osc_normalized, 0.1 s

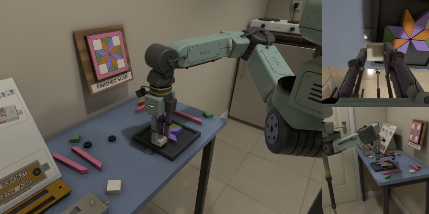R 538 156 72, 1 1 -100, 34 -94 0, 34. Base. Camera 71 487 486, 71 -51 -48, -58 -82 2

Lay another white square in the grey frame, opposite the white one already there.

[-0.014, -0.054, -0.011, -0.002, -0.004, -0.021, 0.55, 0.000, 0.000, 0.000]
